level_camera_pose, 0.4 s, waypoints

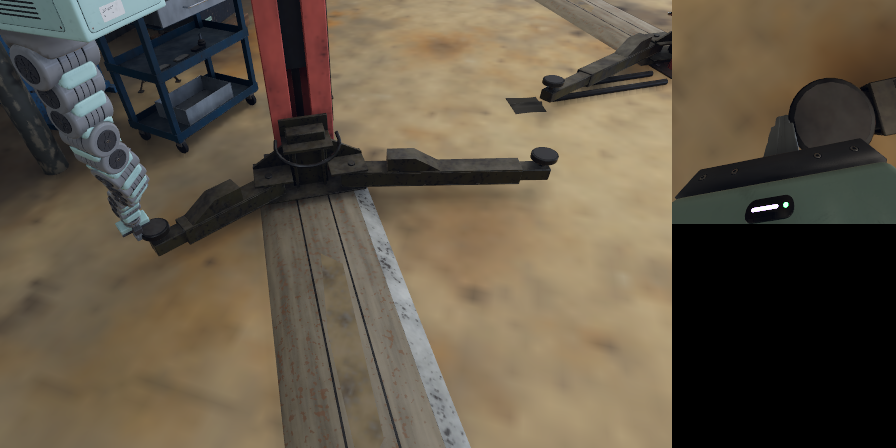R -869 1233 1297, -25 92 32, 76 -2 65, 0. Base. Camera 1434, -4 68 73, 100 5 0
R283808574475592532576498565000 B500500500

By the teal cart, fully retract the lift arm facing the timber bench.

R284806573476592532576498565005
